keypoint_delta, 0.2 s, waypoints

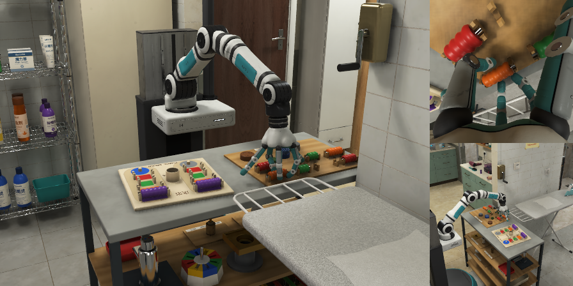R 204 568 1284, 6 99 -12, 45 -14 -88, 41, tips 0 -29 147, 113 -37 129, 17 23 147, -17 23 147, -113 -36 130. Base. Camera 598, 0 34 94, 100 0 0

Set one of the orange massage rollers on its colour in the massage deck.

R500499500504499490496501508t500507501i503499497m498497500r502497500l498499498 B499500500
